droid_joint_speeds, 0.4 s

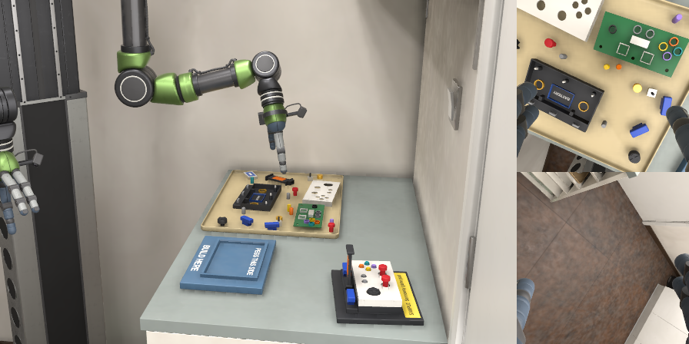R joints 0 -35 130 0 -99 0, 309 -221 1003, 58 0 -82, 82 0 58, 126, tips 0 -75 146, 12 74 147, -12 74 147. L joints 50 -9 113 29 -92 97, 331 477 1005, -7 22 -97, 82 -55 -18, 121, tips 0 70 146, 12 -68 147, -12 -68 147. Torso joints 823. Base. Camera 1600 -653 1534, -73 61 -32, 64 77 0

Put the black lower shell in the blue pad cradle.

[0.00, 0.00, 0.00, 0.00, 0.00, 0.00, 0.00, 0.000, 0.000, 0.000, 0.000, 0.000, 0.000, 0.000, 0.000, 0.000, 0.56, -0.16, -0.06, 0.12, 0.54, 0.60, 0.04, 0.000, 0.000, 0.000, 0.000, 0.000, 0.000, 0.000, 0.000, 0.000, 0.000, 0.000, 0.000, 0.000]
